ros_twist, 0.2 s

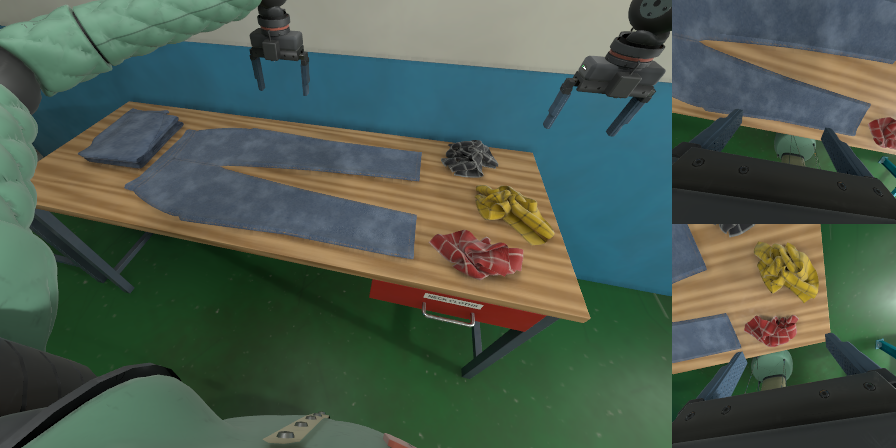R 790 -340 1189, 0 0 -100, 0 -100 0, 110. L 822 333 1182, 0 0 -100, 0 -100 0, 110. Base. Head 14 49. Camera 141 17 1503, 63 17 -76, 25 -97 0

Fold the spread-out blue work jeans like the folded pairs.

right_twist: {linear: {x: 0.000, y: 0.003, z: 0.001}, angular: {x: 0.00, y: 0.00, z: 0.00}}
right_gripper: {position: 0.110}
left_twist: {linear: {x: 0.000, y: 0.003, z: -0.001}, angular: {x: 0.00, y: 0.00, z: 0.00}}
left_gripper: {position: 0.110}
cmd_vel: {linear: {x: 0.000, y: 0.265}, angular: {z: 0.00}}
head: {pan: 0.00, tilt: 0.00}
